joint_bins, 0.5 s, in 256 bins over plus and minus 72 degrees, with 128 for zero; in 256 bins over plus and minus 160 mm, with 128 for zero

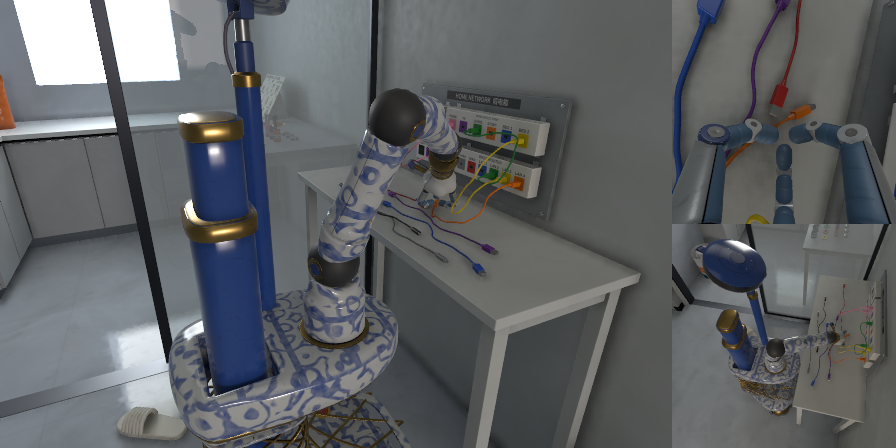R joints -108 -23 -81 121 -3 30 27, 472 196 30, 35 51 -79, 94 -16 31, 14, tips 0 -15 132, 13 7 133, -13 8 133. Torso joints 262. Base. Camera -255 -726 443, 37 84 -39, 91 -41 -1

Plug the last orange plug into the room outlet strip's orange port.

134 151 133 136 140 111 150 26 128 128 128 128 128 128 128 128 128 128 128 128 128
